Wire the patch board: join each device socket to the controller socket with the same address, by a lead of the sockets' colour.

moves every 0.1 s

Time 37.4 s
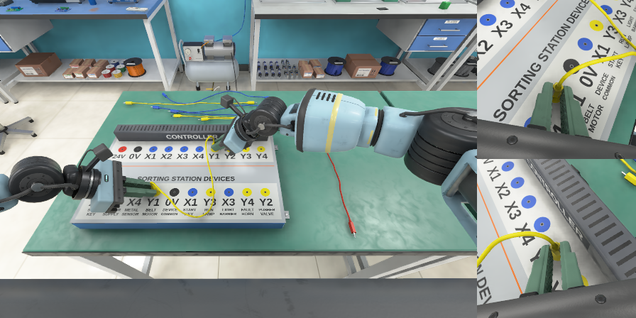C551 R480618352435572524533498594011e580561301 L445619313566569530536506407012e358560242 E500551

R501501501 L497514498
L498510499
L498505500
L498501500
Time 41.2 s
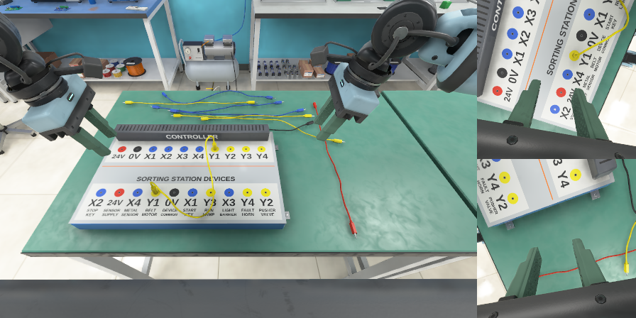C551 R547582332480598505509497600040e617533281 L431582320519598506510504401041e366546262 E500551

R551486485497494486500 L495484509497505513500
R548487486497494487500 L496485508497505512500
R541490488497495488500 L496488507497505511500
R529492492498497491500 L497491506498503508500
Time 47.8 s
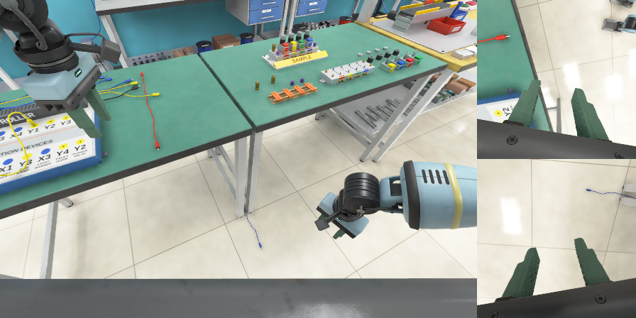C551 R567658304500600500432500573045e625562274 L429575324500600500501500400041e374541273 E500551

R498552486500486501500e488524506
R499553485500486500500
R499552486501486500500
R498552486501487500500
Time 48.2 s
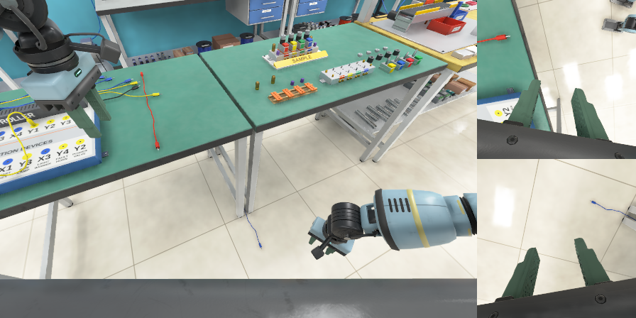C551 R566684297500600500416500555045e619573276 L429575324500600500501500400041e374541273 E500551

R498552485500487500500
R498552486500486500500
R498551487500486500500e480534494
R499548487500487500500
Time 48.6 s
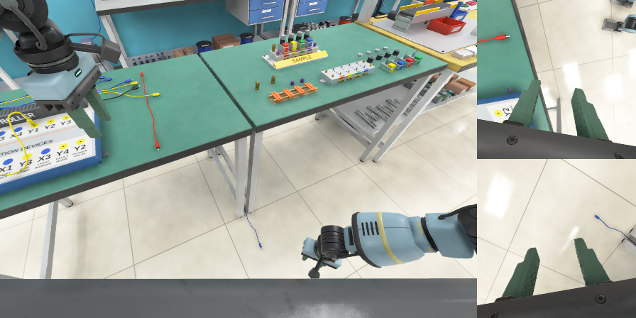C551 R565707291500600499407501536045e610588276 L429575324500600500501500400041e375541273 E500551

R499544487500489500500
R499532491501492500500
R499520495501495500500
R500509498500497500500
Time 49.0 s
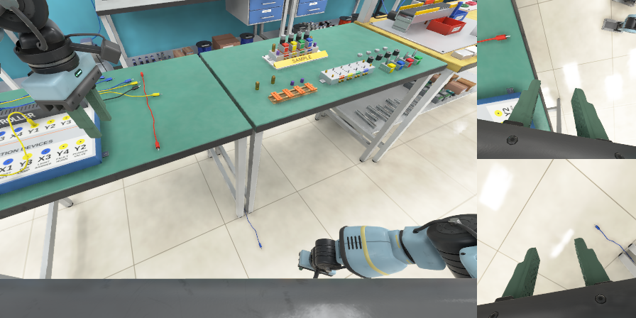C551 R565719287500600500403500526045e602598273 L429575324500600500501500400041e375541273 E500551

hold
hold
hold
R500500500 B501499503
B504495513
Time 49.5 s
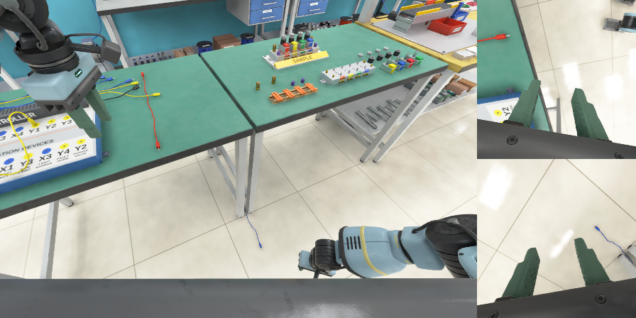C551 R565719287500600500403500525045e602598273 L429575324500600500501500400041e375541273 E500551

B509490526
B513484539
B517480551
B520477561
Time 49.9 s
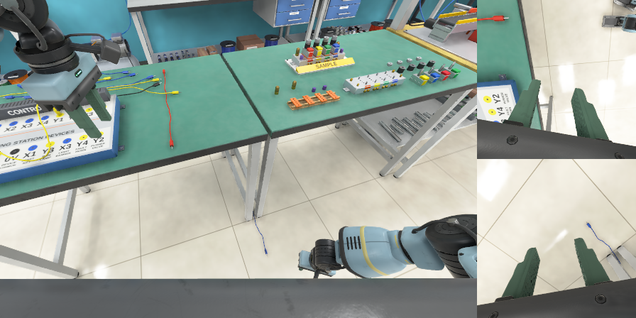C551 R565719288500600500403500525045e602598270 L429575324500600500501500400041e375541275 E500551

B523474567
B525472572
B526472575
B525473573
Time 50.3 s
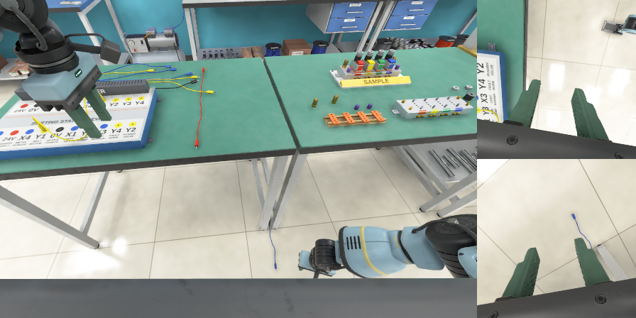C551 R564719287500600500403500525045e602598269 L429575324500600500501500400041e374541275 E500551

B524474570
B521476563
B518479554
B514483543
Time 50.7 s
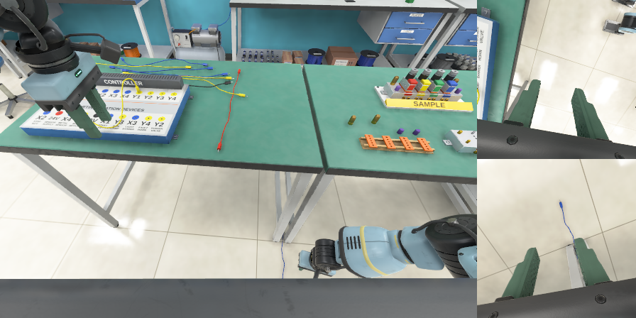C551 R564719287500600500403500525045e602598271 L429575324500600500501500400041e374541274 E500551

B510488531
B506493518
hold
hold
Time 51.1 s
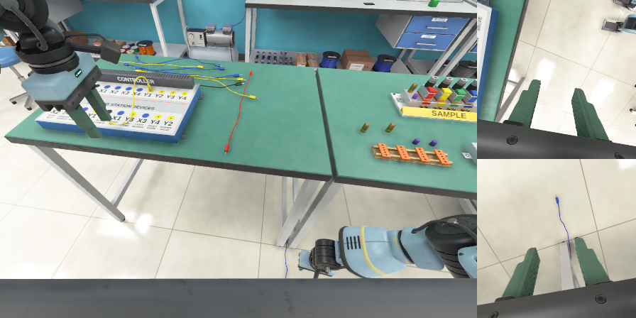C551 R565719287500600500403500525045e602598273 L429576324500600500501500400041e374541272 E500551

hold
hold
hold
hold
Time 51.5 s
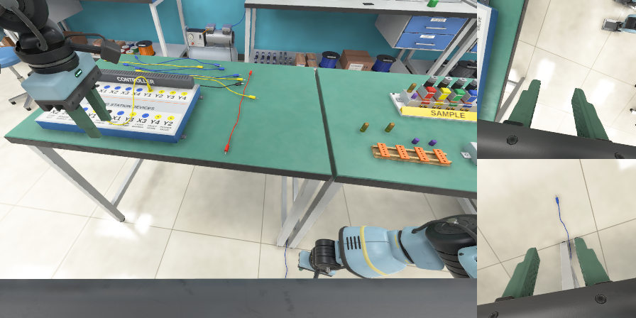C551 R565719287500600500403500525045e602598273 L429575324500600500501500400041e374541273 E500551

R500502499 L500502500
R500505498e502506498 L500506500e500509502
R500509498499500500500e504512498 L500510500499500500500e500516504
R500512498e506516498 L500513500e500520505
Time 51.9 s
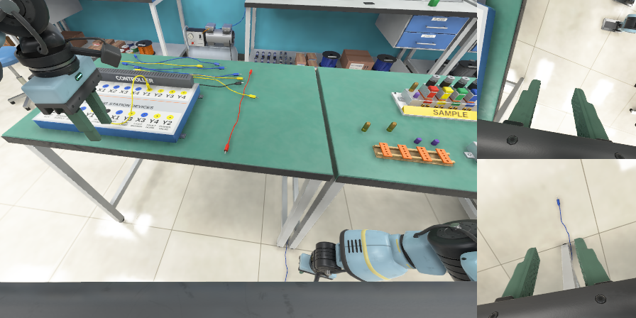C551 R565720284500600499403501525045e602598271 L429576322500600499501499400041e375542272 E500551

R499513500e507517499 L500514500e499522505
R500516499e507520500 L500517500e499525505
R500520500e506523500 L500519500e499528506
R500522501e505525499 L500521500e499529505
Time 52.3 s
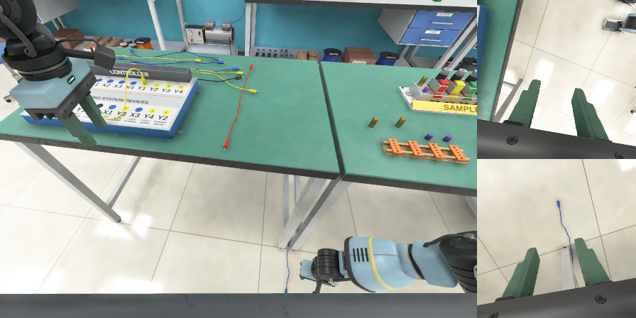C551 R565719280500600499403501525045e605599266 L429575318500600499501499400041e374544270 E500551

R501524501e503526498 L500524500e499529504
R500524500e502526498 L500524500e499528504
R500522501e503524499 L500522500e500526504
R500521501e503523499 L500521500e500526504
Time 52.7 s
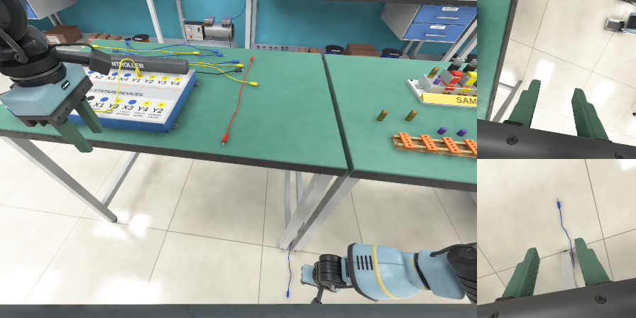C551 R565718276500600499403501525045e606598261 L429575314500600499501499400041e374545267 E500551

R500520501e503523499 L500520500e500525503
R500520501e503522499 L500519500e500524503
R500520500e502522499 L500520500e500524503
R500521500e501522499 L500521500e500524502
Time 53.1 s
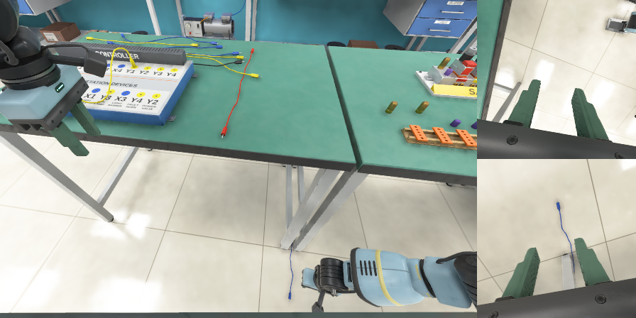C551 R565718273500600499403501525045e607599258 L429574311500600500501500400041e374547266 E500551

R500519501e502521499 L500519500e500522502
R500520501e502522499 L500520500e500523502
R500520501e502521499 L500520500e500523503
R500521500e501521499 L500521500e499523502
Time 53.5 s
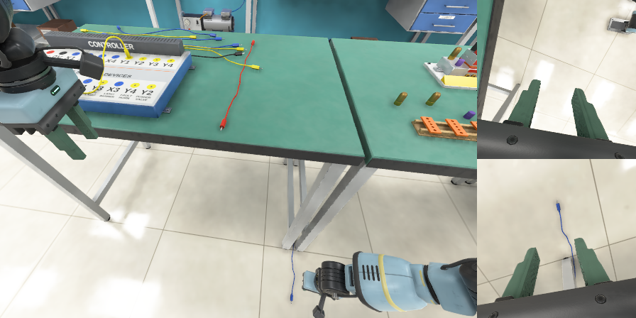C551 R565718271500600499403501525045e608599255 L429574309500600500501500400041e373548264 E500551

R500521500e501521500 L500521500e499523502
R500520500e502521500 L500520500e500523503
R500521501e501522499 L500521500e500524503
R500521501e501522499 L500521500e500523503
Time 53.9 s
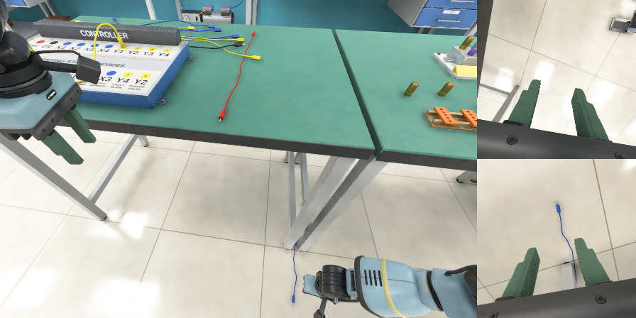C551 R565718269500600499403501525045e608599253 L429574306500600499501499400041e373549263 E500551

R500520500e501522500 L500521501e499522503
R500519500e502521500 L500520501e499521503
R500520500e502521500 L500519500e499521503
R500522500e501523500 L500521500e499522503
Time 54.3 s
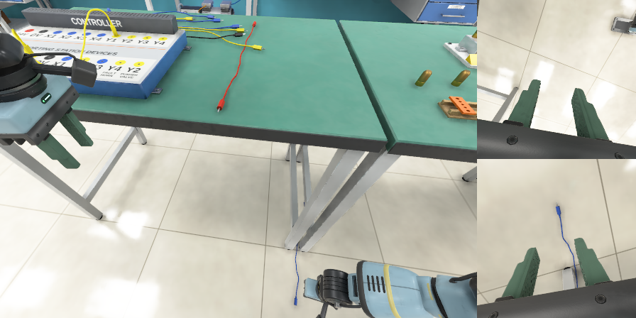C551 R565717266500600499403501525045e609600250 L429574304500600500501500400041e373549261 E500551

R500521500e502522500 L500522500e499522503
R500520500e503521500 L500520500e499521503
R500519500e503521501 L500519500e499520504
R500521500e503523501 L500521500e498521504
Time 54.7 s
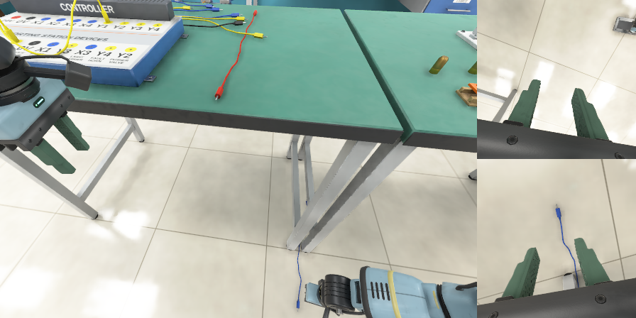C551 R565716262500600499403501525045e610599247 L429573301500600499501499400041e372548260 E500551

R500522501e503524501 L500522500e498522504
R500522500e503524500 L500522500e498522504
R500519500e504522500 L500520501e498520504
R500519500e504522500 L500519501e498519504
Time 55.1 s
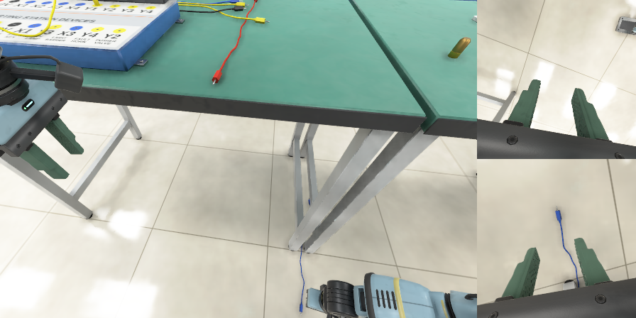C551 R565715259500600499403501525045e612600244 L429572297500600500501500400041e371548258 E500551

R500520501e504523501 L500520500e498520504
R499521500e504524501 L500520500e498521504
R500520501e504524501 L500520500e498522504
R500521501e504524500 L500521500e498522504
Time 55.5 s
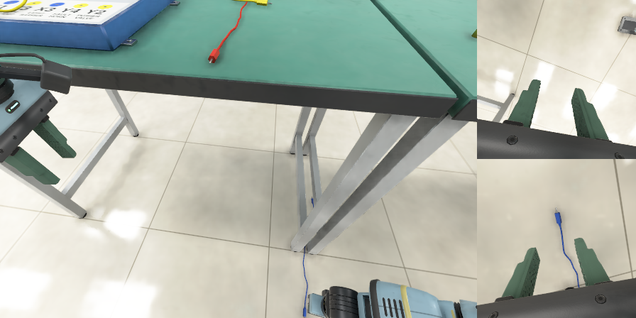C551 R565713255500600499403501525045e613598240 L429569293500600500501500400041e370545255 E500551

R500521501e504524500 L500521499e498522504
R500521500e504523500 L500521499e498521504
R500519501501500500500e504522500 L500519500e498520504
R500519501e504522499 L500519500e498520504
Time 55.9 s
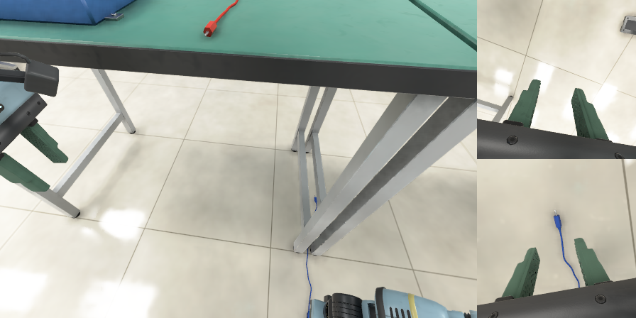C551 R565711252500600499403500525045e615598236 L429567289500600499501499400041e369544253 E500551

R500517501e504521499 L500516500e499519504
R500514500e505519499 L500513500e499518505
R500510500e504514499 L500510499501500500500e499513503
R500508500e501510498 L500508499e499509501
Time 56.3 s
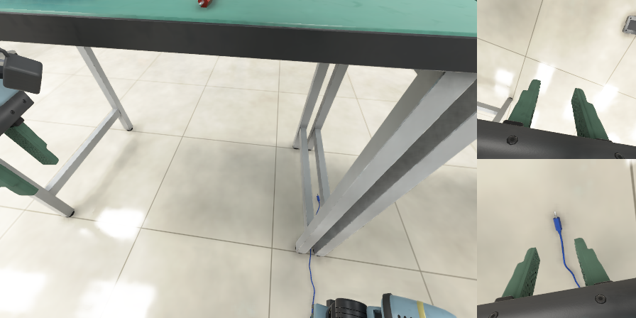C551 R565708249500600500403500525045e617597233 L429564286500600500501500400041e369543252 E500551

R500505501e500506497
hold
L500501500
hold
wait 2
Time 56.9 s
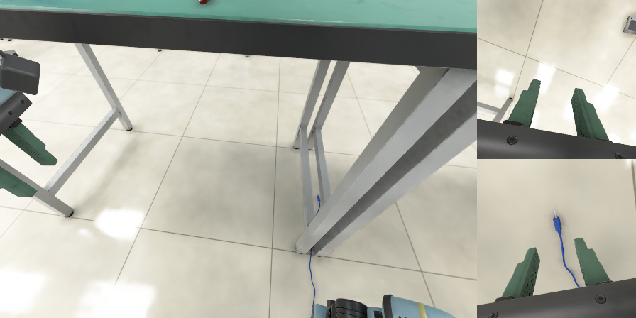C551 R565708249500600500403500525045e617598232 L429564286500600500501500400041e369543252 E500551

R500506500500500500489
R499513499
R498521498
R499528499
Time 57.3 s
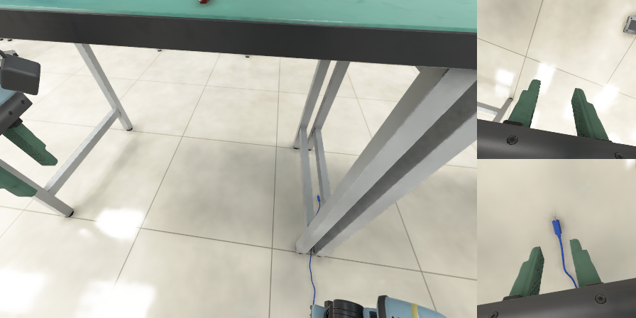C551 R565713249500600500403501525034e614601232 L429564286500600500501500400041e369543252 E500551

R499531499
R499529499501500500500
R499522499
R500515500
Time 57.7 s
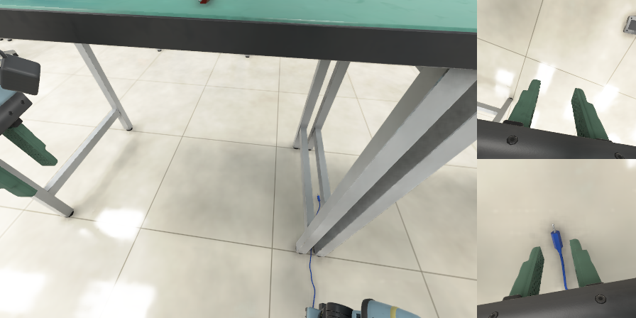C551 R564725248500600500403500526034e606607231 L429564286500600500501500400041e369543252 E500551

R500512500
R500511499
R500510499
R500510500
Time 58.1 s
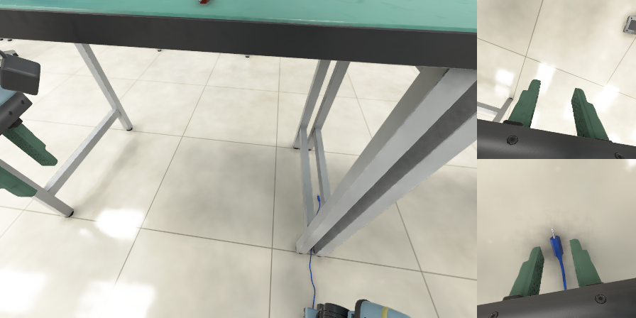C551 R565730248500600500403500526034e602610231 L429564286500600500501500400041e369543252 E500551

R500510500
R500508500
R500504500
hold
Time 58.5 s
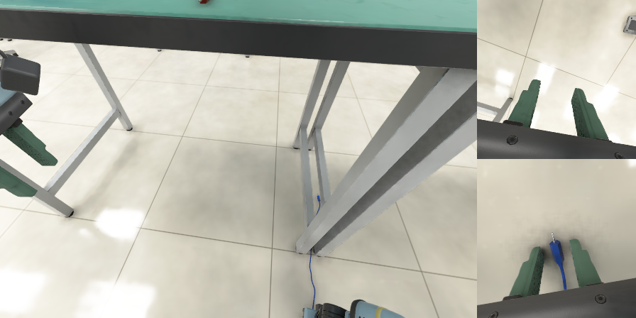C551 R564734248500600500403500526034e599611231 L429564286500600500501500400041e369543252 E500551

hold
R500500500500500500466
hold
hold
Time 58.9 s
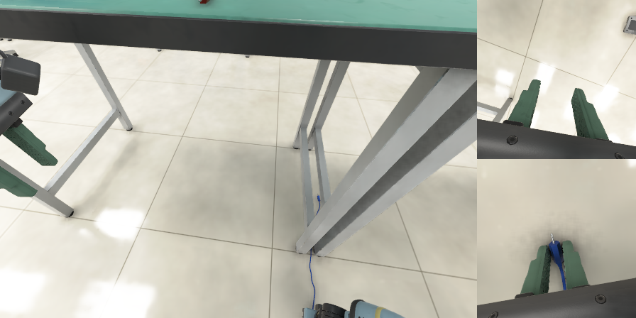C551 R564734248500600500403500526012e598611231 L429564286500600500501500400041e369543252 E500551

hold
hold
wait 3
R500494500
R500486500
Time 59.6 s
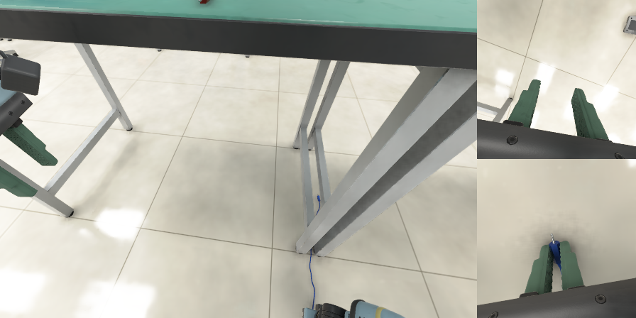C551 R564733248500600500403500526011e599611231 L429564286500600500501500400041e369543252 E500551

R499475500
R498466500
R498461501
R498461501
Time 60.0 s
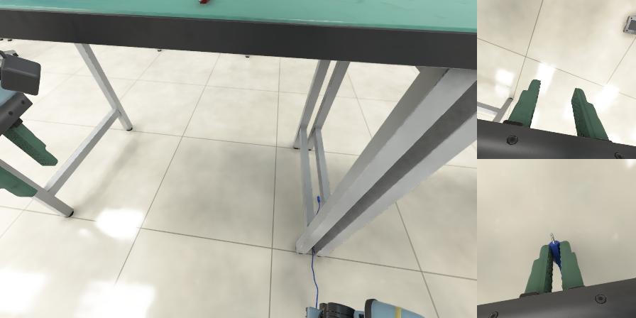C551 R564719248500600500403500525011e610604231 L429564286500600500501500400041e369543252 E500551

R498460501
R499460500
R498460500
R498460501
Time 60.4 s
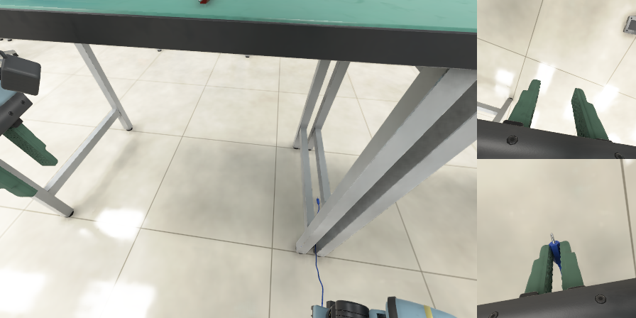C551 R563701249500600501403500525011e620596231 L429564286500600500501500400041e369543252 E500551

R498461500
R498461500e515481503
R498460501
R498460501
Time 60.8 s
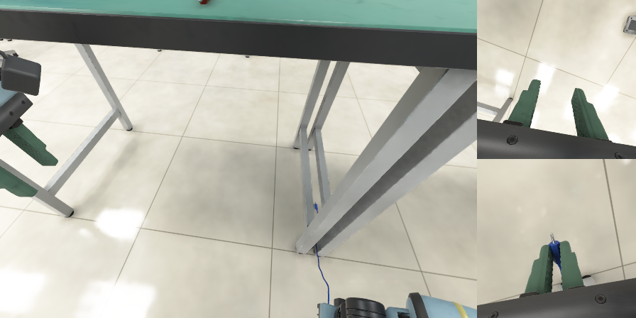C551 R562684249500600501403500525011e626588232 L429564286500600500501500400041e369543252 E500551

R498462500
R498464500
R499472500
R499481501
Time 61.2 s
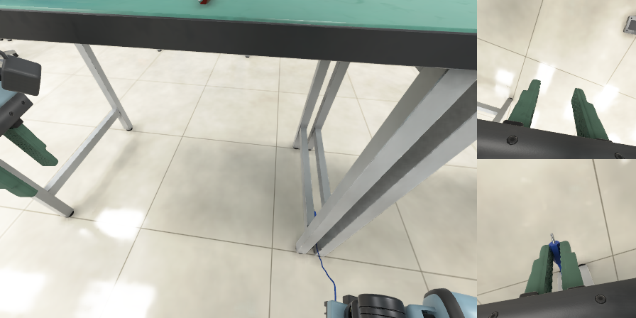C551 R562669249500600500403500525011e630582232 L429565286500600500501500400041e369544252 E500551

R500491501
R500498500
hold
hold
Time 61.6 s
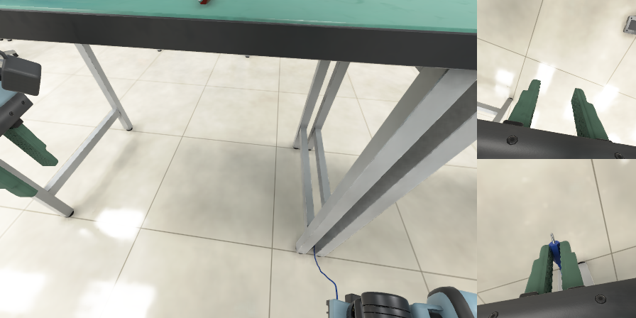C551 R562666249500600500403500525011e631581232 L429565286500600500501500400041e369543252 E500551

hold
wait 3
R500499500 L500499500
R500496500e500496499 L500497500e500496500
R500493500e500493497 L500493500e501492499
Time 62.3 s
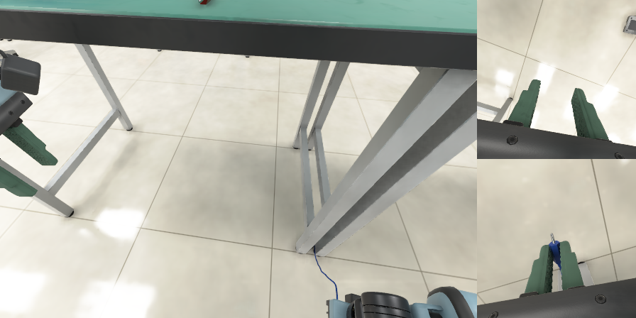C551 R562666249500600500403500525011e631581232 L429564286500600500501500400041e369543252 E500551

R500490500e500491495 L500489500e501489498
R500487500e500489494 L500486499e501486498
R500483501e500485494 L500483499e501483497
R499480500e499481494 L500480500e502480496
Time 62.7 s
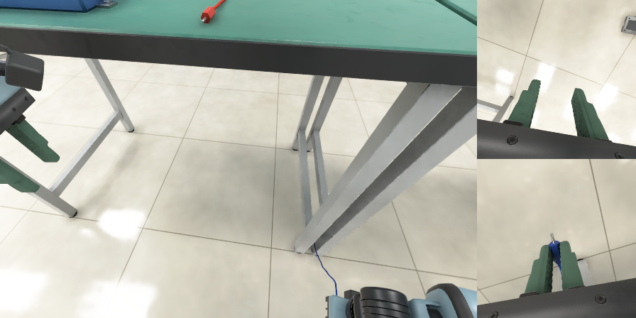C551 R562666251500600500403500525011e631581231 L429564287500600500501500400041e369542253 E500551

R499477501e499478494 L500477500e502477496
R500475501501500500500e500477494 L500475500e502476496
R500474500e501477494 L500474500e503477497
R500475500e500477494 L500475500e503478497
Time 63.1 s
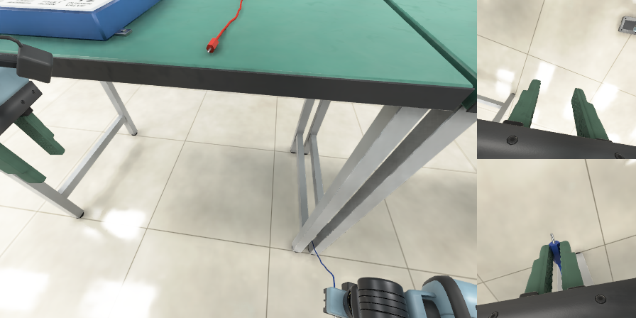C551 R561666255500600501403500525011e631583233 L429564292500600500501500400041e370544256 E500551

R500477500e499477495 L500477500501500500500e502478496
R500479501e498478495 L500479500e502478495
R500480501e498478495 L500480500e502478495
R500478500e499477496 L500478500e502477496
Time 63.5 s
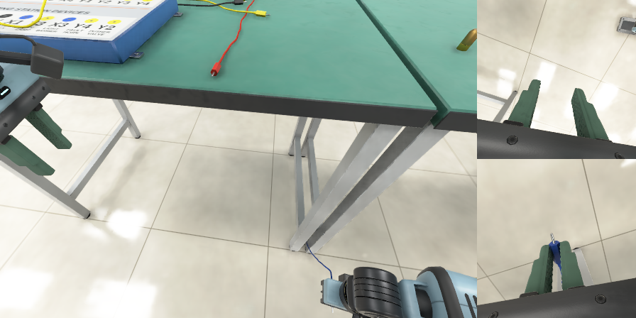C551 R561668260500600501403500525011e630585235 L429566296500600501501501400041e371546258 E500551

R500479500e499477496 L500479500e502478497
R500480500e499478496 L500479500e503479497
R500480500e498478496 L500480500e502479496
R500479500e499478496 L500479500e502478496
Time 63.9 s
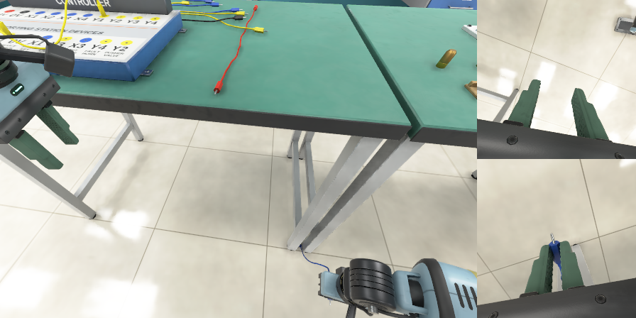C551 R561670263500600501403500525011e629586237 L429567299500600501501501400041e372547260 E500551

R500480500e499479496 L500479500e502478497
R500479500e499479497 L500479500e502479497
R500479500e499479497 L500480500e502479497
R500480500e499479497 L500480500e502479497
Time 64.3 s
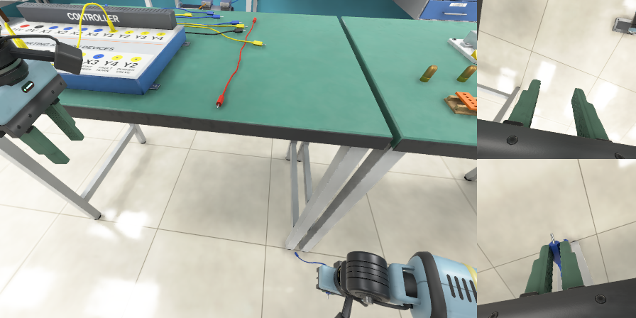C551 R561670266500600501403500525011e628586239 L429568302500600501501501400041e373547262 E500551

R500479500e499479497 L500480500e502479498
R500479501e499479497 L500480501e502479498
R500478501e499479497 L500478501e502478498
R500480500e499479498 L500479500e501478498
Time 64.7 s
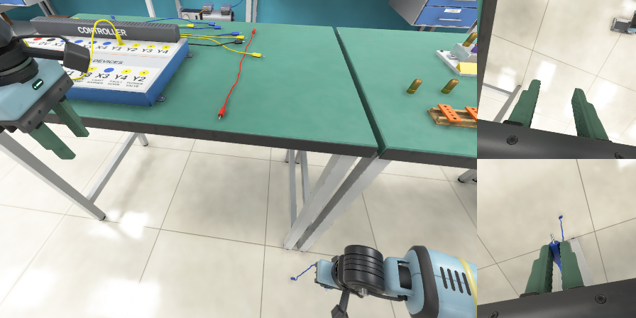C551 R561671270500600501403500525011e628588241 L429569306500600501501501400041e374549264 E500551

R500479499e500479498 L500479500e501478498
R500480499e500480498 L500480500e501480498
R500478501e500480498 L500479500e502479499
R500479501e500480498 L500479500e501479499
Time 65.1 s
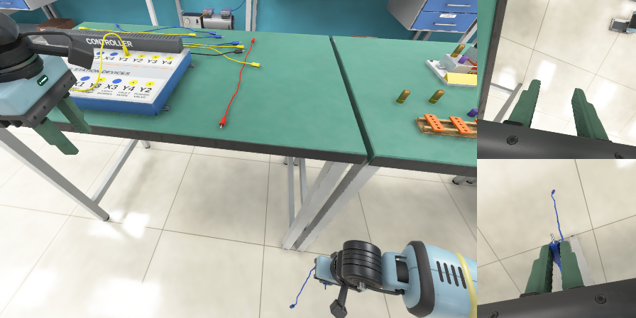C551 R561671272500600501403500526011e627588243 L429569309500600501501501400041e374549266 E500551

R500479500e500480498 L500479500e502479499
R500479500e500480498 L500479500e502479499
R500480500e499480498 L500480500e501479498
R500479500e499479498 L500479500e501478498
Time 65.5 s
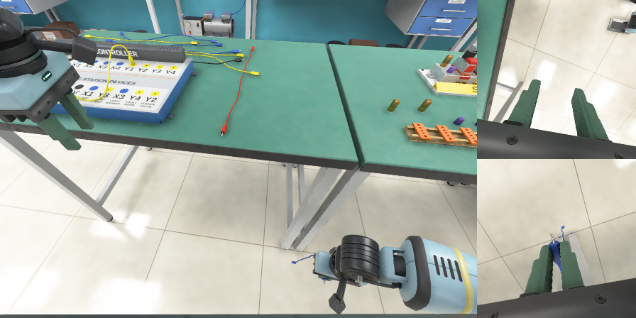C551 R561671275500600501403500525011e627589244 L429569311500600501501501400041e375549267 E500551

R500477500e500478499 L500477500e502477499
R500478501e500479499 L500477500e502478499
R500481500e499480498 L500481500e501480498
R500479500e499479498 L500480500e502479498
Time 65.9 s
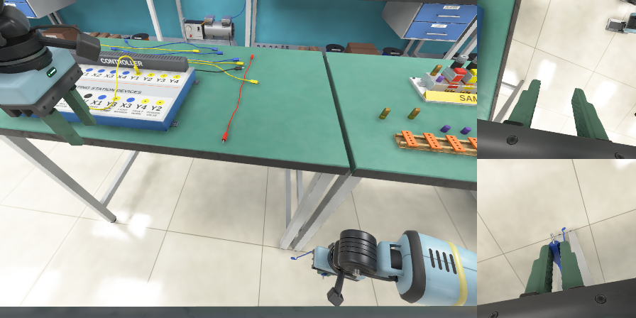C551 R561672277500600501403500525011e627588246 L429569313500600501501501400041e375548269 E500551

R500477500e500477498 L500478500e502478498
R500478500e499478498 L500478500e502478498
R500480500e499479497 L500479500e502478497
R500480500e498478497 L500480500e502479497
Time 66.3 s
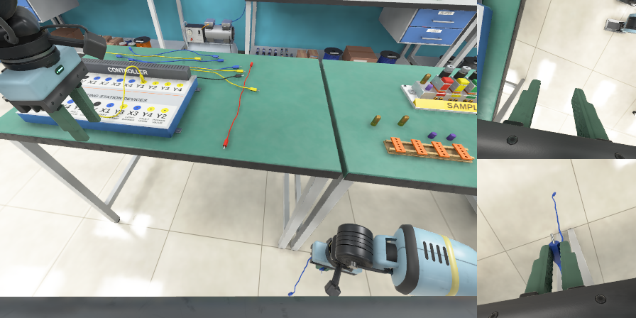C551 R561673281500600501403500525011e626590249 L429570317500600501501501400041e376550272 E500551

R500481500e498478497 L500482500e502479496
R500485499e497479497 L500485500e502480495
R500489499e496483497 L500489500e502483495
R500492499e497488497 L500492500e502489497
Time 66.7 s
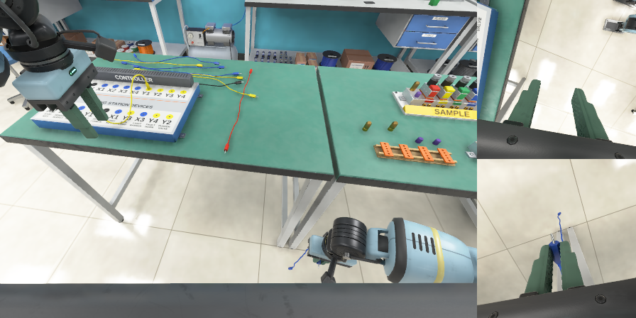C551 R561676286500600501403500525011e625592253 L429574323500600501501501400041e377552275 E500551

R500495498e499494497 L500496500499500500500e502495499
R500498498499500500500 L500499500
R500499500
hold
